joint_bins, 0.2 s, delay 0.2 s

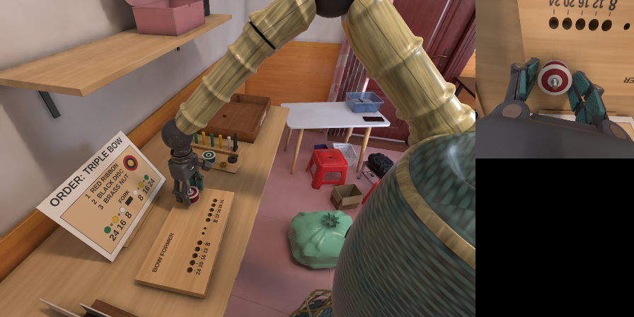R joints 140 -14 36 98 -19 -43 29, 644 197 62, 0 0 -100, -38 93 0, 64. Torso joints 552. Base. Camera 125 431 646, 59 -51 -63, -66 -75 -2

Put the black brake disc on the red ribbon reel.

130 129 129 128 129 126 129 151 128 128 128 128
